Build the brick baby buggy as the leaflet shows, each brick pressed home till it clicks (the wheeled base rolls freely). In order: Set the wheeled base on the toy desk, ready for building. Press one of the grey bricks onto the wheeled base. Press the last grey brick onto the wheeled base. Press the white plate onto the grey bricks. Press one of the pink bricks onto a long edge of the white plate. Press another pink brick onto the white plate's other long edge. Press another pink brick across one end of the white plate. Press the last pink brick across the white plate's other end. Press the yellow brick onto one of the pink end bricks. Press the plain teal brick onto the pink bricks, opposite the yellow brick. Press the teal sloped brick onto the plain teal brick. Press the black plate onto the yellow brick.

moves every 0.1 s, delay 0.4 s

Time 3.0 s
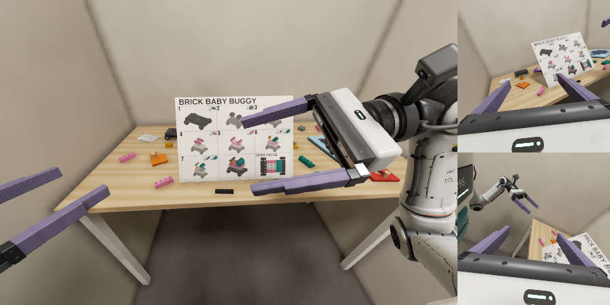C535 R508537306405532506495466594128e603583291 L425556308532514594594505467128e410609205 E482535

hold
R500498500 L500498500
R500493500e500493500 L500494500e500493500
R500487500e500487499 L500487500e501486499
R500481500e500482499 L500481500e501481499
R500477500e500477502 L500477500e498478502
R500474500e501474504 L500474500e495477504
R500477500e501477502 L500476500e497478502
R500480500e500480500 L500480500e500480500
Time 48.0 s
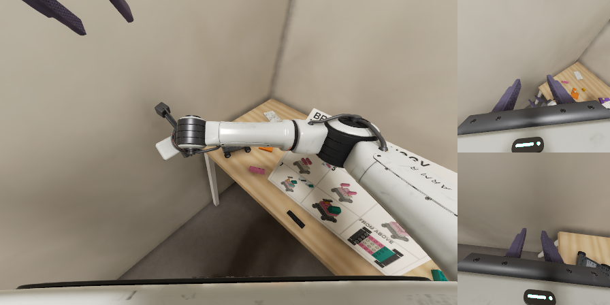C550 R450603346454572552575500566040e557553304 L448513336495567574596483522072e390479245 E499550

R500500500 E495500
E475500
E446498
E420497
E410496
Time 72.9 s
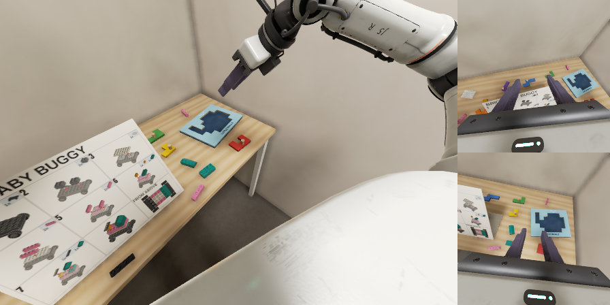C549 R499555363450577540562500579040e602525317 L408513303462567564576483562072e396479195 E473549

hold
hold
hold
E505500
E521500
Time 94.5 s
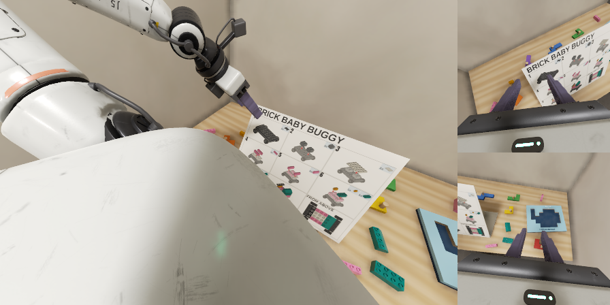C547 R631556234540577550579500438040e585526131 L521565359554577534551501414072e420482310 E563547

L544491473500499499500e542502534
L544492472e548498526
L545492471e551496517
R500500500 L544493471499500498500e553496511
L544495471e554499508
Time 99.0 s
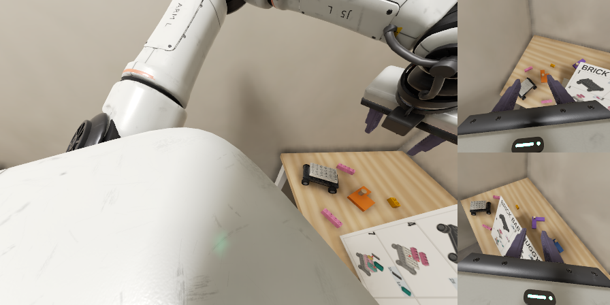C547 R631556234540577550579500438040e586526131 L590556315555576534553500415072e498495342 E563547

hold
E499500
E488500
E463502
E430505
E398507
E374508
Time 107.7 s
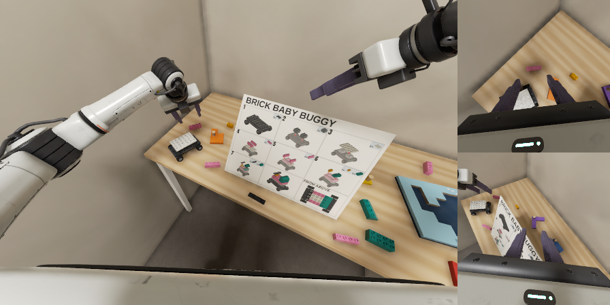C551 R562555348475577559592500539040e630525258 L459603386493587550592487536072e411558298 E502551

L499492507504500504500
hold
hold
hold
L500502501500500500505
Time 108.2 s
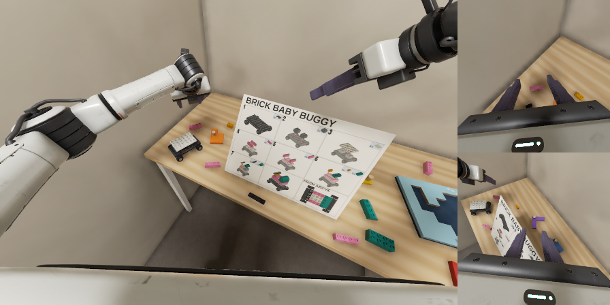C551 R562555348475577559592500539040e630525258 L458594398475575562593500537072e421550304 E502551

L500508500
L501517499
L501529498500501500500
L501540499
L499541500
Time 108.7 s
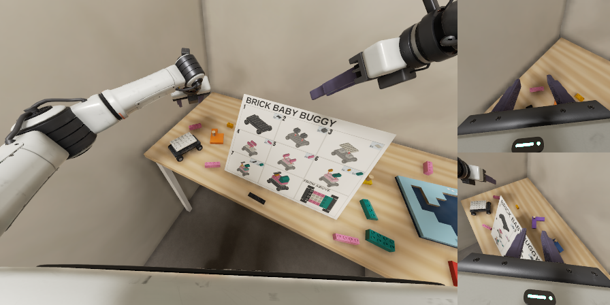C551 R562555348475577559592500539040e630525258 L458594398475574562593500537072e421550304 E502551

L500536501
L499527503
L499518503
L499508502
L500502501
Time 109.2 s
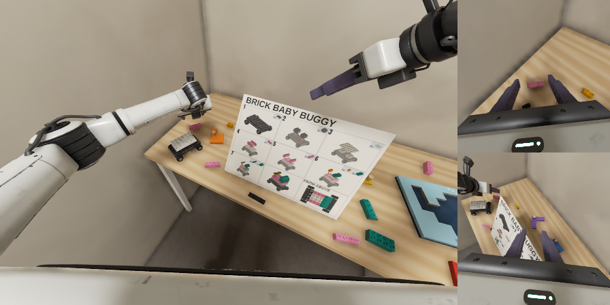C551 R562555348475577559592500539040e630525258 L458613398475574562593500536077e422557302 E502551

L500500500
hold
L499502501
L498512505e503496501
L497522508e508498502
L497521509500501499500
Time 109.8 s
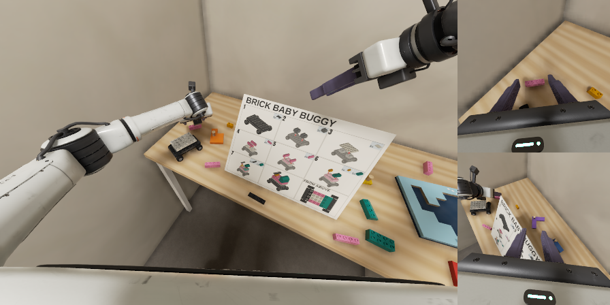C551 R562555348475577559592500539040e630525258 L458619399476574563593500536077e424561302 E502551

L498518507
L498512505
L500507502
hold
hold
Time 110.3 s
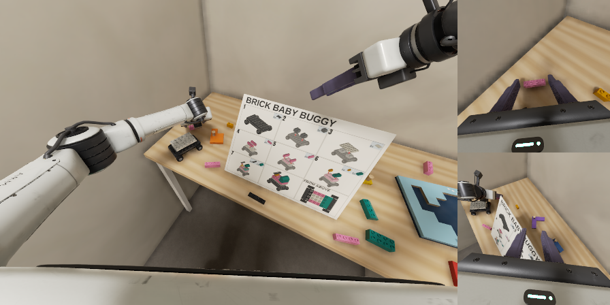C551 R562555348475577559592500539040e630525258 L457626402476574562593500536077e427561302 E502551

L499500500500500500460
L499500500500500500460
L500500500500500500460
L500500500500500500460
L500500500500500500490
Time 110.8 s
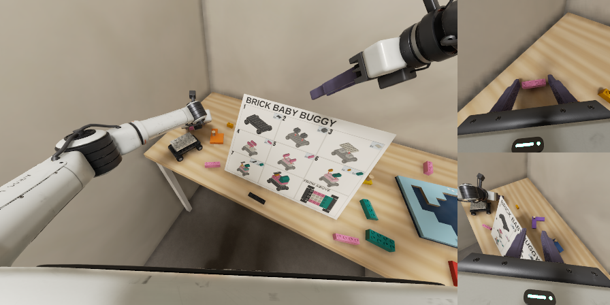C551 R562555348475577559592500539040e630525258 L457630403477574563594499535077e429562302 E502551

L500500500500500500490
L500500500500500500490
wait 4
L500490500500499500500
L499479497500498500500
L496470488500496500500
L492466477500493500500
L488469466499490500500
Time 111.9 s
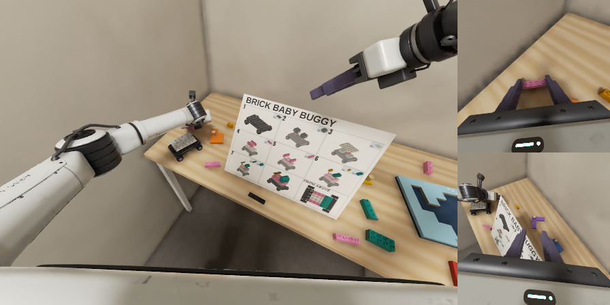C551 R562555348475577559592500539040e630525258 L456630403477574563593500535063e429562302 E502551

L487474458499489500500
L486480457499489501500
L486486459499489501500
L488494465499490500500e487495496
L491502472499491500500e492491499
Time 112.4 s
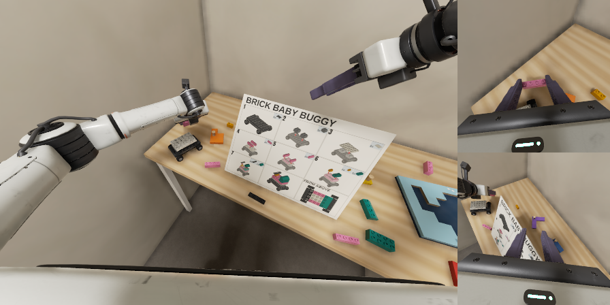C551 R562555348475577559592500539040e630525258 L453613391470574560589499546063e419557301 E502551

L494508482499493500500
L497510492
L500508497
hold
hold
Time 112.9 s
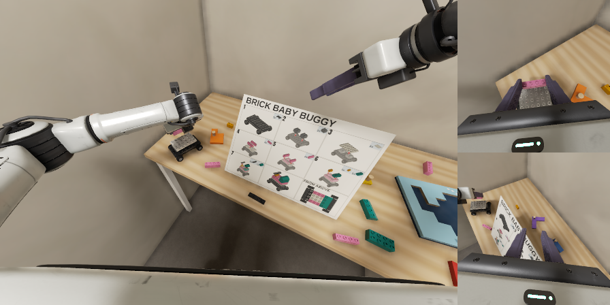C551 R562555348475577559592500539040e630525258 L447609372460574553579499561063e409554299 E502551

L500500500
hold
L500504500
L500508500
L500506500
L500502500
hold
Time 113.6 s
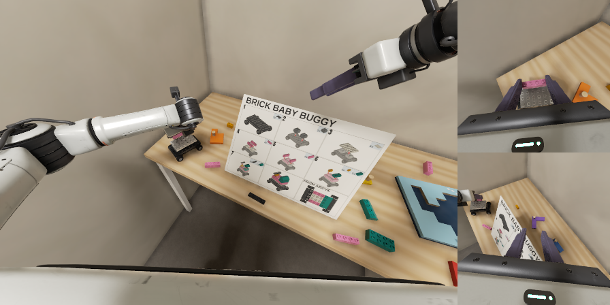C551 R562555348475577559592500539040e630525258 L446612371459575552578500562063e409555298 E502551

hold
hold
L500500501500499500500
hold
hold
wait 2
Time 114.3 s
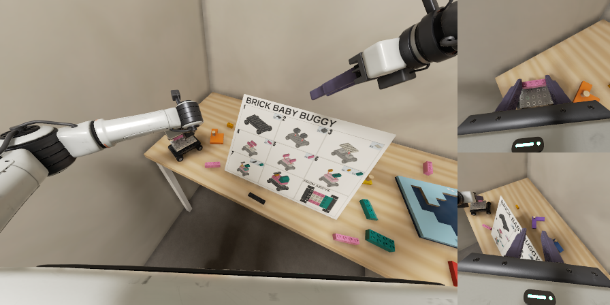C551 R562555348475577559592500539040e630525258 L446614371459575552578500562063e410556298 E502551

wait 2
L499501500500499501500
L499502500
L500503500500500501500
L500504500
L501505499499500499500
L501509497498500498500
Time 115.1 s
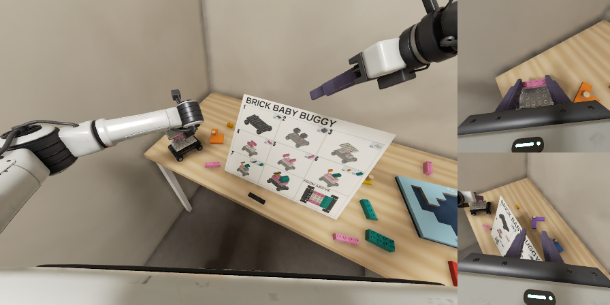C551 R562555348475577559592500539040e630525258 L446614371458575551577500563063e410556299 E502551

L501513496497501498500
L502517494496501499500
L503519494495501498500
L503521493
hold
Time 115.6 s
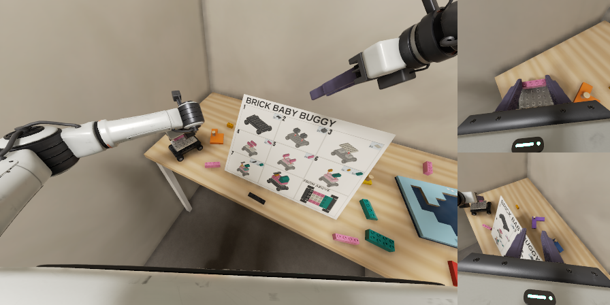C551 R562555348475577559592500539040e630525258 L446615372458574552577499564063e410557299 E502551

hold
L501517494495500499500
L501513496496500499500
L500510497497500500500
L500508497498500500500
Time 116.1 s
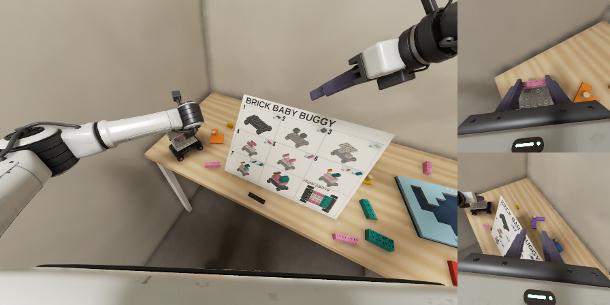C551 R562555348475577559592500539040e630525259 L446615372458574552577499563063e410557299 E502551

hold
L500508498
hold
hold
hold
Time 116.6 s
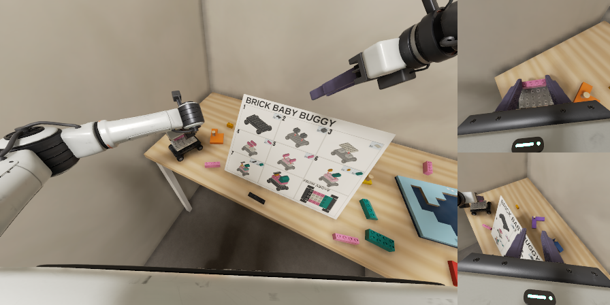C551 R562555348475577559592500539040e630525258 L446615372458574552577499564063e410557299 E502551

L500502498
L500497498
L500495499
hold
L500500500500501500500
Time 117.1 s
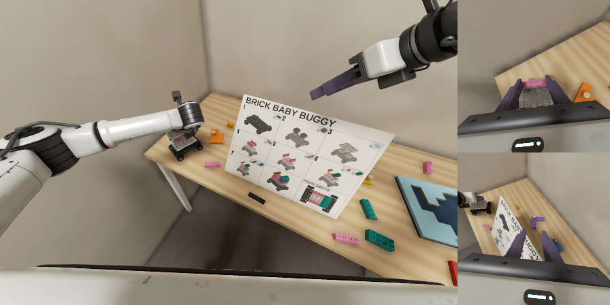C551 R562555348475577559592500539040e630525258 L446615372458574552577499564063e410557299 E502551

L501502500
L501502500500501500500
hold
hold
hold
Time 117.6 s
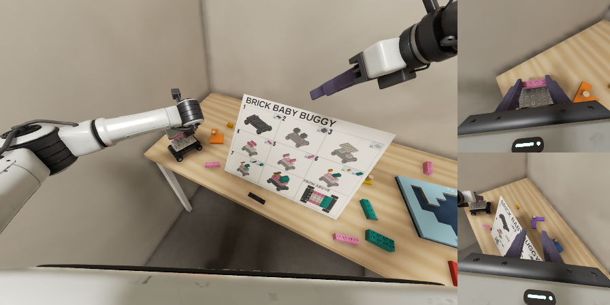C551 R562555348475577559592500539040e630525258 L446614371458575551578500563063e410556298 E502551

hold
L498500500
L497500500501500501500
L498500500
L499500500501500500500
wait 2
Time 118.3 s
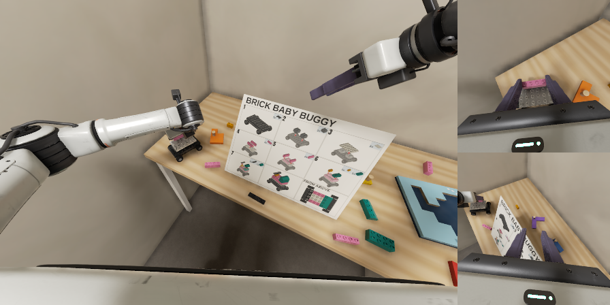C551 R562555348475577559592500539040e630525258 L446614371459575551578500562063e410556298 E502551

L501500500
hold
hold
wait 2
L501500500500499500500
hold
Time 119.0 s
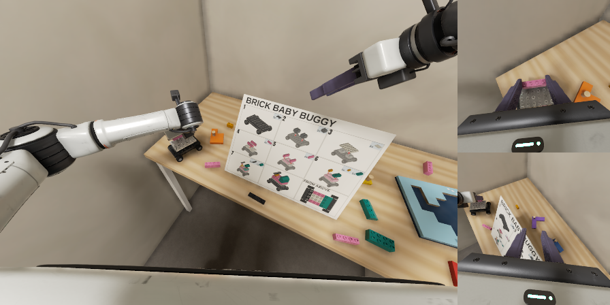C551 R562555348475577559592500539040e630525258 L446614371458574552578500562063e409557298 E502551

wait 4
L500501500500500501500
L499502500499500501500
L499503500499500501500
L500504500
L501505499500500499500
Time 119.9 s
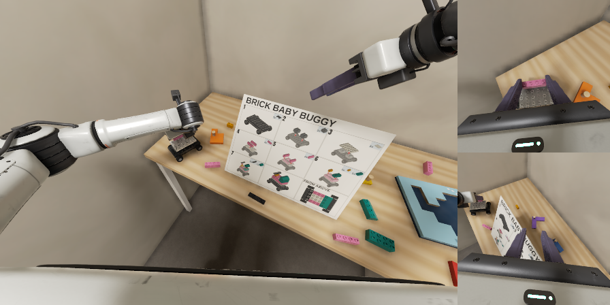C551 R562555348475577559592500539040e630525258 L446614371458574552578500563063e410557298 E502551

L501508497498500498500
L501512496497500498500
L502516494496501498500
L502519494495501499500
L503520493
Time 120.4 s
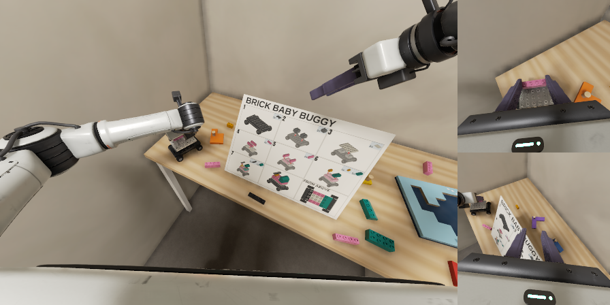C551 R562555348475577559592500539040e630525258 L446615371458574552577500563063e410557298 E502551

L502521493494501499500
L501518495
L500511497497501499500
L499507498499500500500
L499505499
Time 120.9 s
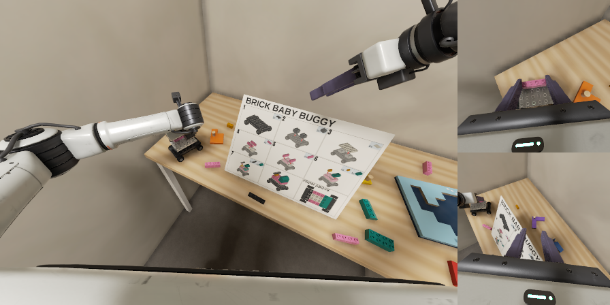C551 R562555348475577559592500539040e630525258 L446616371458575552577500563063e410558299 E502551

L498503500500500500500
L498502501
hold
hold
hold
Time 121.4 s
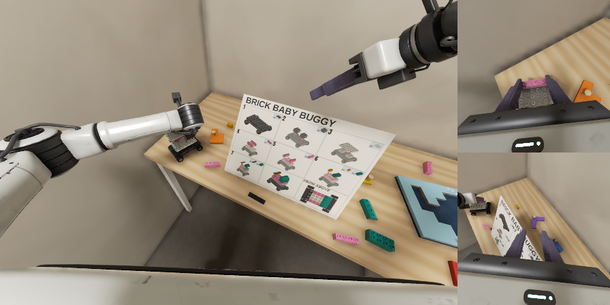C551 R562555348475577559592500539040e630525258 L446616371458575551578500563063e410558298 E502551

L498501501
L498500502501500501510
L498500502501500501509
hold
hold
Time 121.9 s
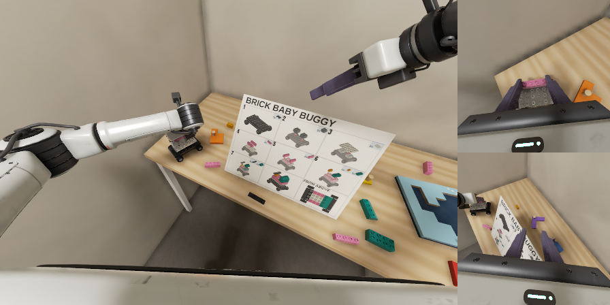C551 R562555348475577559592500539040e630525258 L446616371459575551578500563063e410558298 E502551

L500500500
hold
L501498500
L500490500
L502481498500501500500
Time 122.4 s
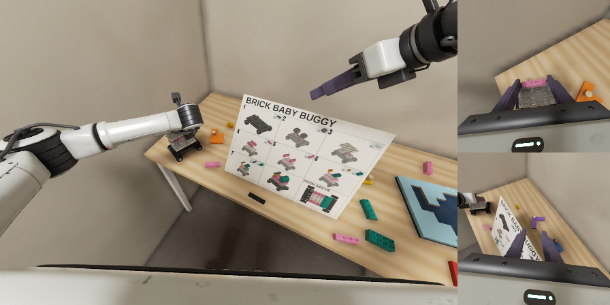C551 R562555348475577559592500539040e630525258 L446616371458575552578500563072e410558298 E502551

L510478491500506500500
L521480483500511500500
L529490474499514500500
L535499469499516500500
L538506467499516500500e501496502
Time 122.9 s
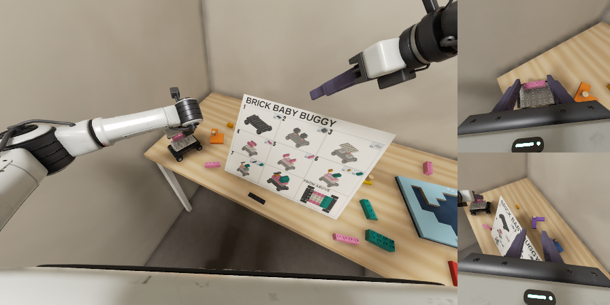C551 R562555348475577559592500539040e630525258 L447610370459575553579500562072e409556298 E502551

L538509467499515500500e505492505
L537511468498515499500e507497504
L536514469498516499500
L533516473499515500500
L529517478499513500500
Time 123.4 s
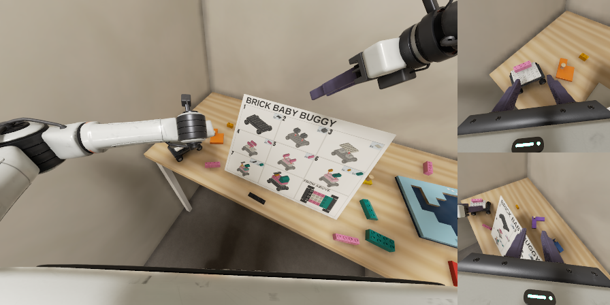C551 R562555348475577559592500539040e630525258 L465608355475575562593500537072e407554298 E502551

L519517488499509500500
L510516496499506499500
L503510500
L500503501500501500500
hold
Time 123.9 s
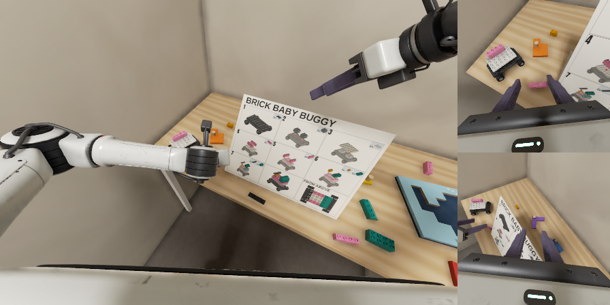C551 R562555348475577559592500539040e630525258 L482616340493576564599500511072e412556299 E502551

hold
L499511504
L499522509500501500500
L499523509
L499518507
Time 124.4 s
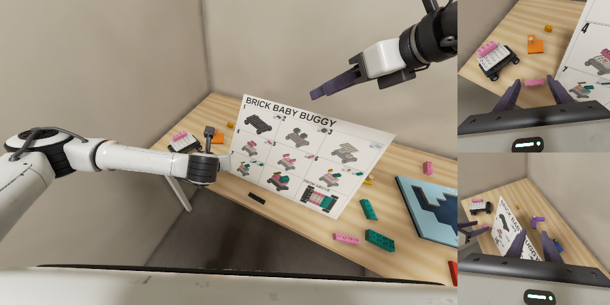C551 R562555348475577559592500539040e630525258 L484620340495576564600500507072e412558299 E502551

L500512504
L500507503
hold
hold
L500500499500500499460
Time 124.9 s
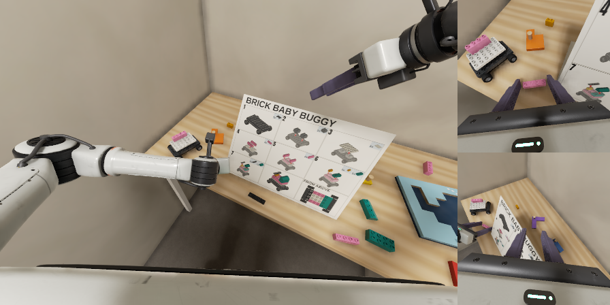C551 R562555348475577559592500539040e630525258 L483629344496577564600500506072e412562297 E502551

L500500500500500500460
L500500500500500500460
hold
L500500500500500500460
L500500500500500500490
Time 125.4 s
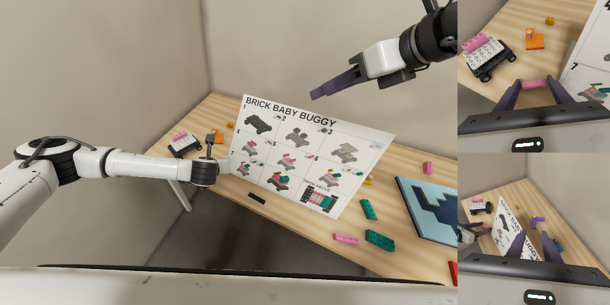C551 R562555348475577559592500539040e630525258 L483630344496577564600500506072e412563297 E502551

L500500500500500500490
L500500500500500500490
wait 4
L499490500
L497478501500498500500e498487504
L489470507499492500500e499483506
L481467512499487500500
L474469516500484500500
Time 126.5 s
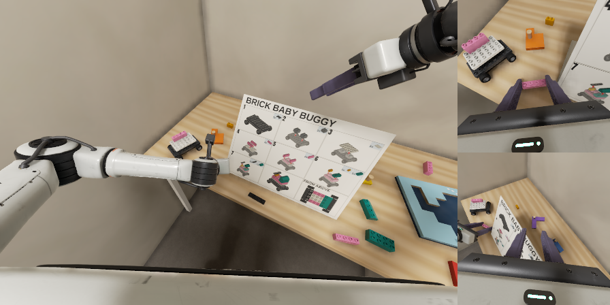C551 R562555348475577559592500539040e630525258 L483630344496577564600500506063e412563297 E502551

L469473519501482501500
L467478520500481501500
L468481519500482500500
L470486517500483500500e500482504
L473490516500485500500e502480505
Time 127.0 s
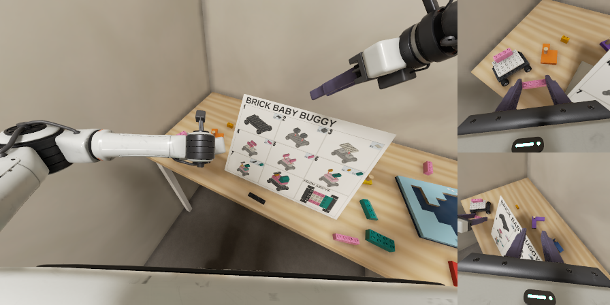C551 R562555348475577559592500539040e630525258 L474614350484577562596499526063e411555299 E502551

L480496512500487501500
L485502508500490500500
L491507505501493500500
L495509503501496500500
L498506501
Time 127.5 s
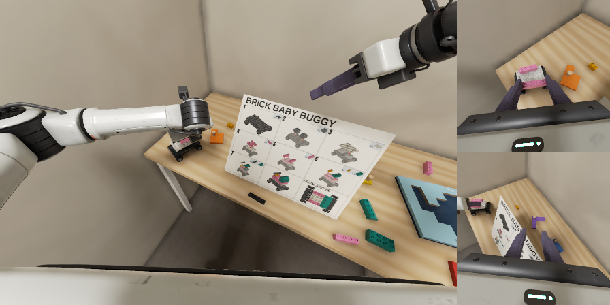C551 R562555348475577559592500539040e630525258 L457605360465577553583500556063e410548301 E502551

L500502500500500500500
hold
hold
L500507501
L499514502
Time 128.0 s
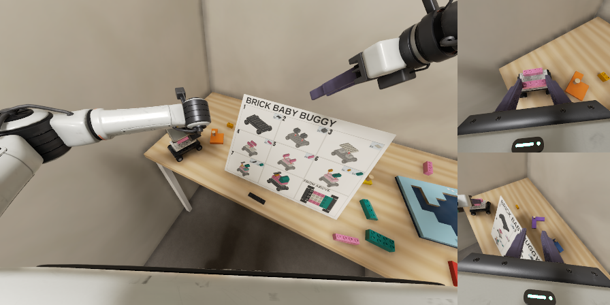C551 R562555348475577559592500539040e630525258 L454608361460577550577500563063e411549301 E502551

L498514501
L499509500
L500504500
hold
hold
hold
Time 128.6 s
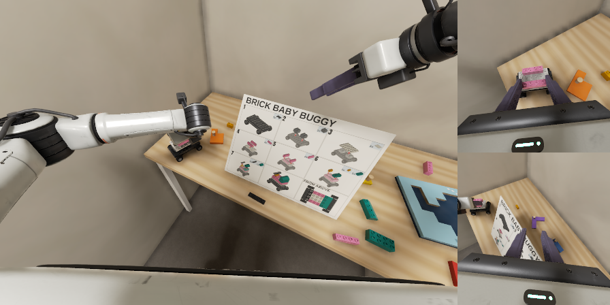C551 R562555348475577559592500539040e630525258 L453613362459577550577500563063e412551300 E502551

L500500500
hold
hold
hold
L499500500
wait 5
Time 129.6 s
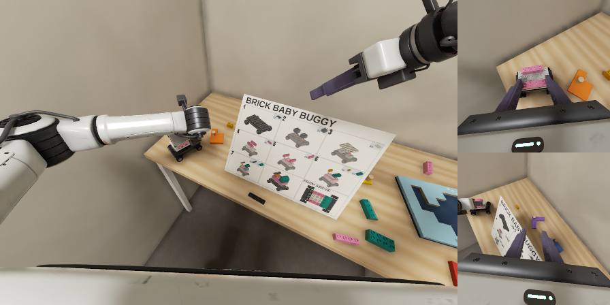C551 R562555348475577559592500539040e630525258 L453614362460577550577500563063e412552300 E502551

L500501500
L500503500499499499500
L500504500
L500503500500500500500
L499504500
L498507500499500501500
L497510499
L496514499498500501500
L495516499497500501500
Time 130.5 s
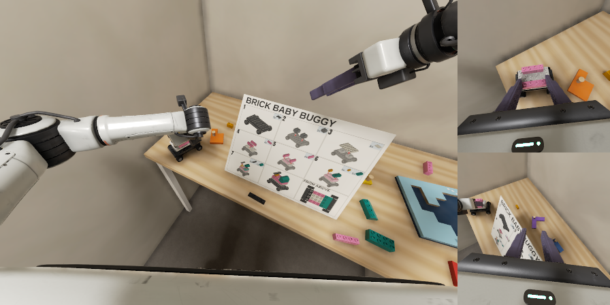C551 R562555348475577559592500539040e630525258 L453615362460577549577499564063e412552300 E502551

L496513501
hold
hold
L497510500
L497507500498500500500
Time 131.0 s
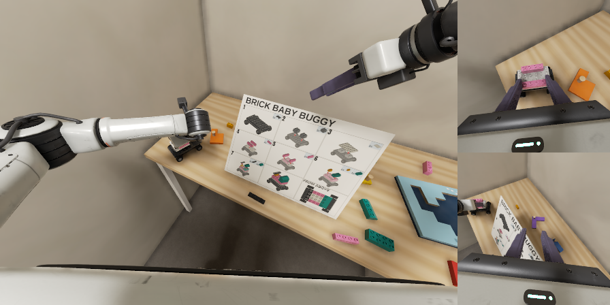C551 R562555348475577559592500539040e630525258 L453616362459577550577500564063e412553301 E502551

L498505500499500500500
L499503500
hold
hold
L499501500
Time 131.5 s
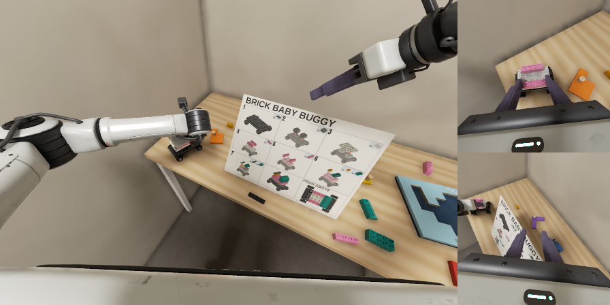C551 R562555348475577559592500539040e630525258 L453616362459577550577500563063e412553301 E502551

L500500500500500500510
L500500500500500500509
hold
hold
L500498500
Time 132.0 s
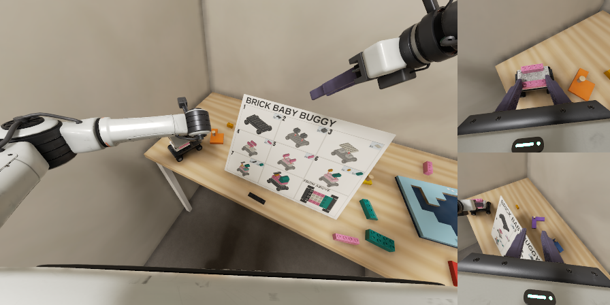C551 R562555348475577559592500539040e630525258 L453616362460577550577500563063e412553300 E502551

L500487500
L500475500
L500464500
L500457500e498471504
L500454500e498463504
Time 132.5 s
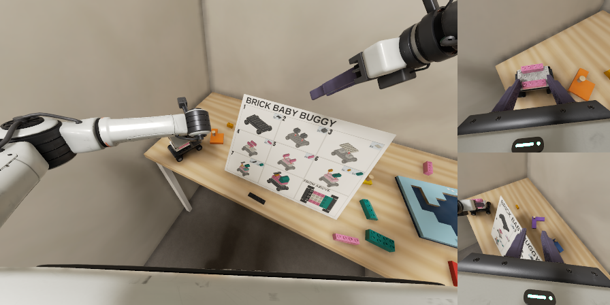C551 R562555348475577559592500539040e630525258 L453616362460577550577500563072e412553300 E502551

L499454500e501469503
Re500500500 L499460500e500471501
L500469500e501472500
L500483500e501487500
Le500498500
